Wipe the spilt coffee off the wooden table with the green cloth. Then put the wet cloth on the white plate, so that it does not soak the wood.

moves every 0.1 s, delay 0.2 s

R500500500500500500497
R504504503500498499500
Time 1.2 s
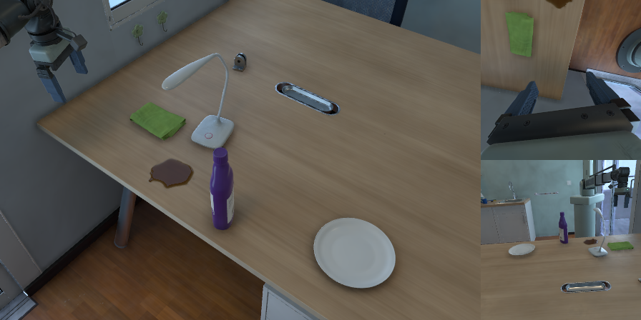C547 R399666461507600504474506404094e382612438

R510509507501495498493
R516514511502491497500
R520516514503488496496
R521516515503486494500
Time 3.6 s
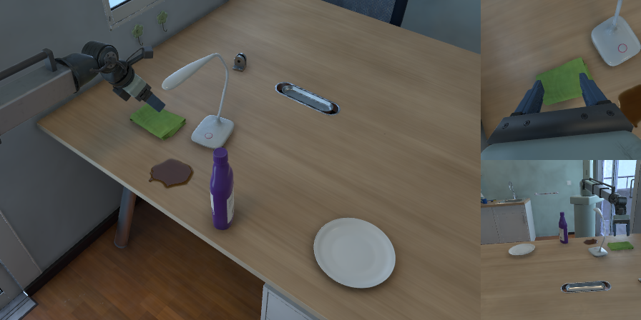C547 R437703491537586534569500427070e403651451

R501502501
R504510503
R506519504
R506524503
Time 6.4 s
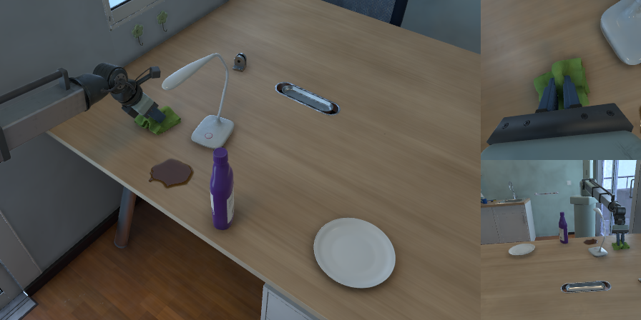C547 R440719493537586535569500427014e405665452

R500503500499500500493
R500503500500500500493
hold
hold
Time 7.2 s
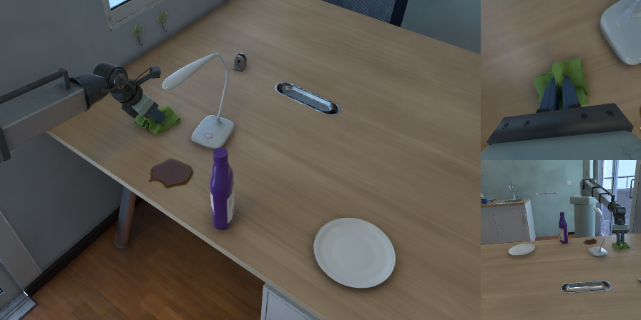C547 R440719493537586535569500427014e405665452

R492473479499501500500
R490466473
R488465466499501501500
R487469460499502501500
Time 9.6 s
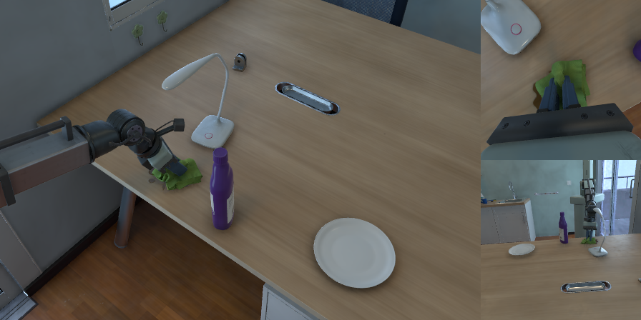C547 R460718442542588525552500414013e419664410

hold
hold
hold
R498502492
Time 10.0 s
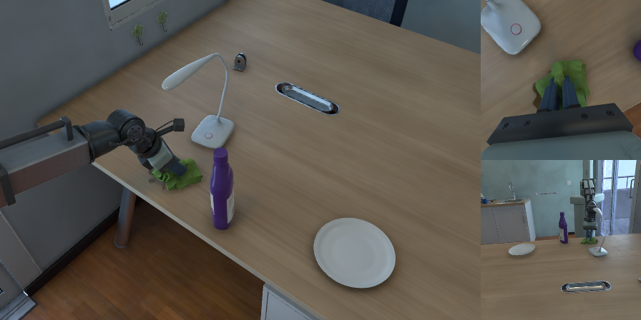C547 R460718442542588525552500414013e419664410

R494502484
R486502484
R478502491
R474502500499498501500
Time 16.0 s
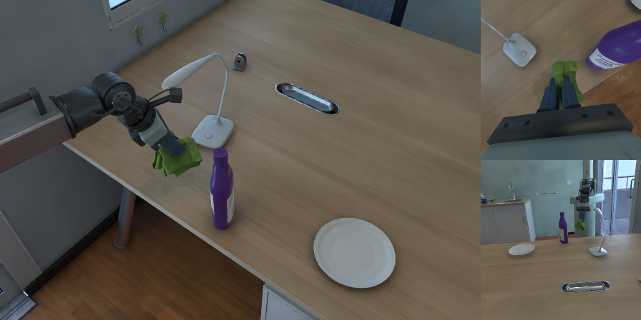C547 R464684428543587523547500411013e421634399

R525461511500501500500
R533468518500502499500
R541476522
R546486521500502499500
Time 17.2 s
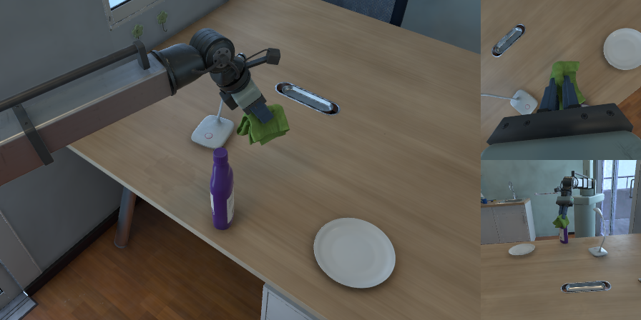C547 R516667435548586519537500407013e466619410

R539515464500506500500
R535515464500505500500
R535517462500506499500
R532519463500506499500
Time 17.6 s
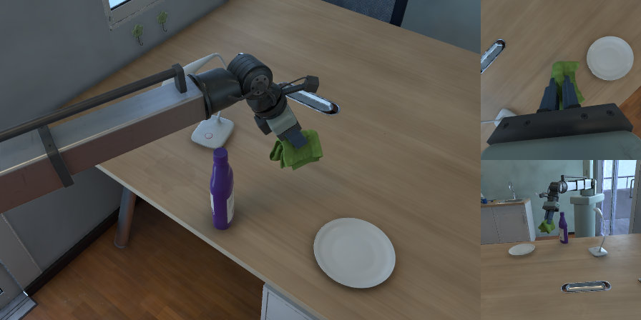C547 R531673423549586515530500405013e482625401

R531521461500506500500
R528523461500505500500
R526526463500505499500
R525531464499505499500
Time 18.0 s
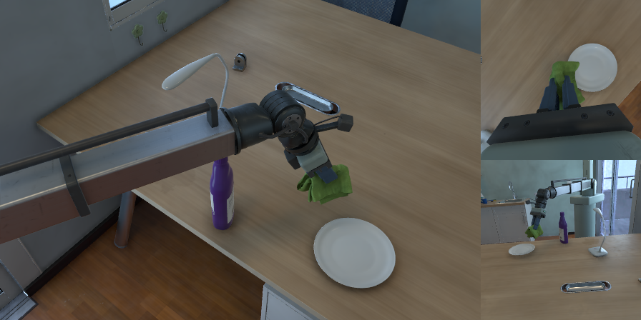C547 R548683403551585511521500402013e495632388

R524534466499505500500
R520538472500504500500
R515537479500503500500
R511534486500502500500
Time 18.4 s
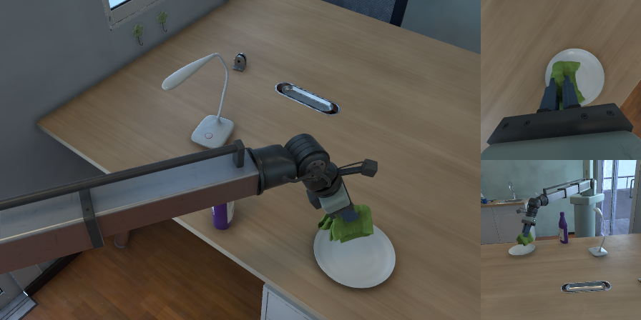C547 R558695390552585508515500401013e505645376

R507527493
R504523496500501500500
R503518498
R502510499
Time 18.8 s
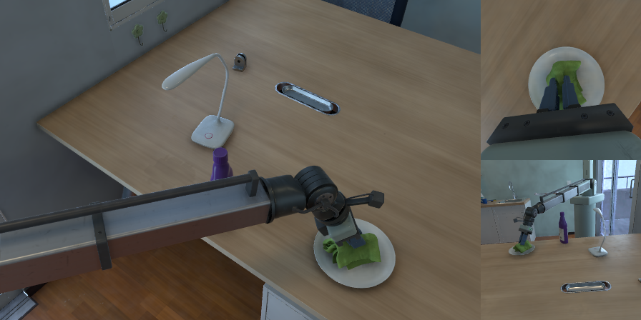C547 R563711383552585507513500401013e510658371

hold
R499501500500501500500
hold
hold
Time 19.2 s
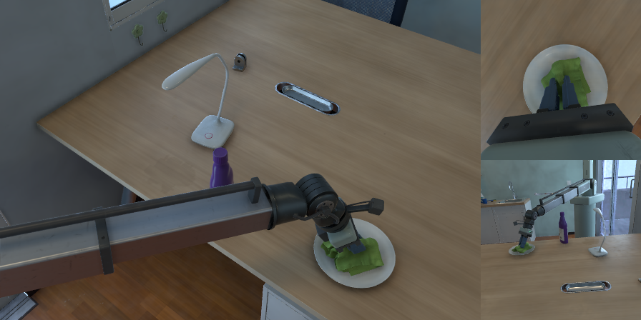C547 R564714383552585507512500401013e511662370

R500500500500500500529
R500499500500500500540
R500498500500500500540
R500498500500500500540
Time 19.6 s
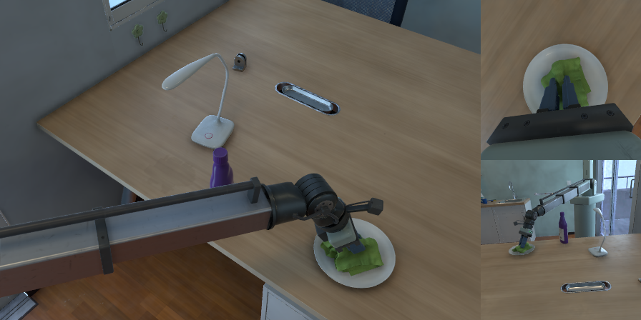C547 R564714383552585507512500401013e511662371

R499498500500500500540
R498495500500500500540
R497488500500500500540
R495481499500500500540
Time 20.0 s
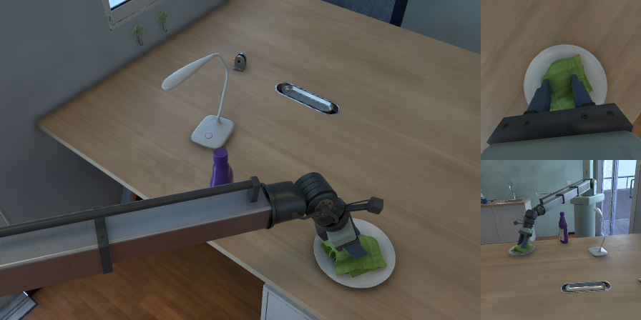C547 R564714383552585507512500401041e511662370

R493471499500500500535
R491463499
R489459499
R489459499
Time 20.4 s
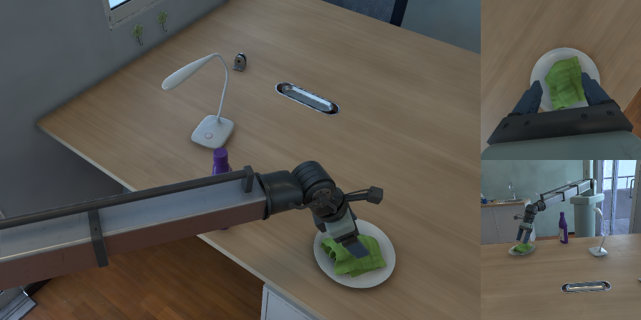C547 R561703383552585507512500401081e508654370

R491464499
R493473499
R496486500
R499496500
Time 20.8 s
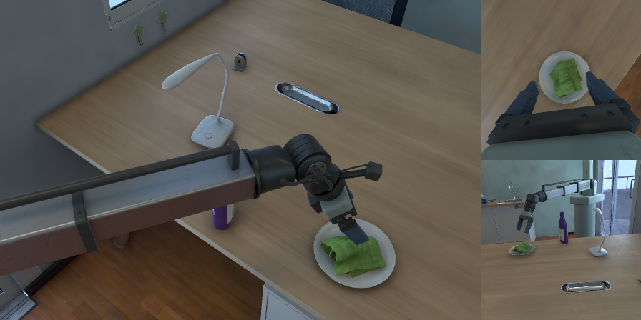C547 R557688382552585507512500401094e504639369

hold
hold
hold
hold
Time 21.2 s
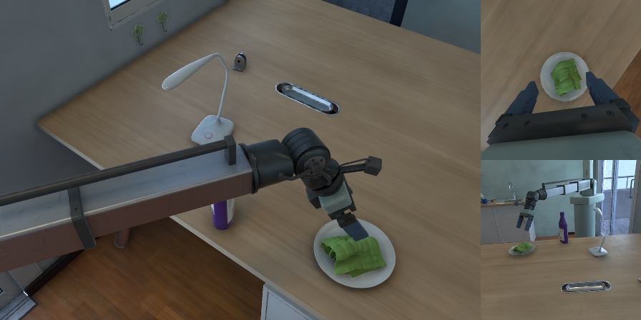C547 R556684382552585507512500401094e503635369

hold
hold
hold
hold
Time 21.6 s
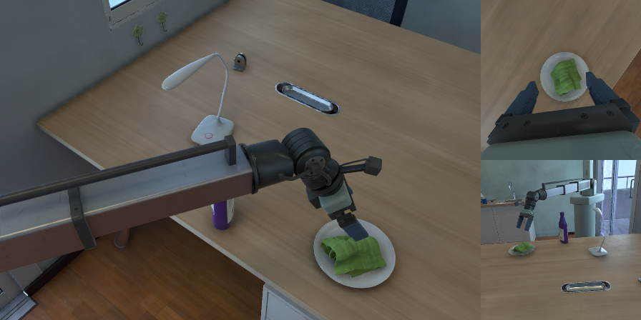C547 R556684382552585507512500401094e503635369

hold
hold
hold
hold
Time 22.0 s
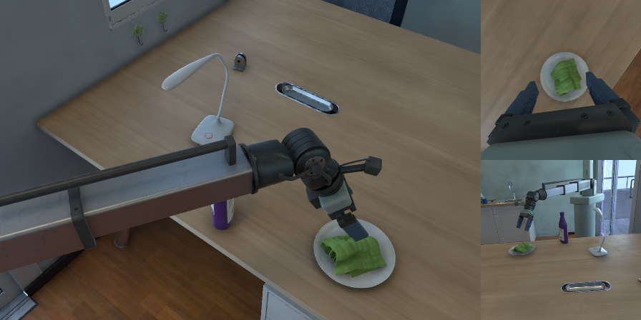C547 R556684382552585507512500401094e503635369

hold
hold
hold
hold
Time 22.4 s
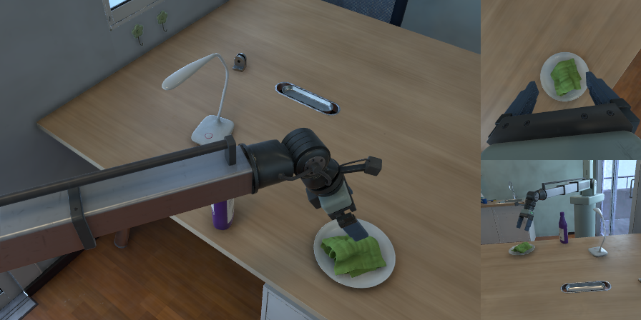C547 R556684382552585507512500401094e503635369

done
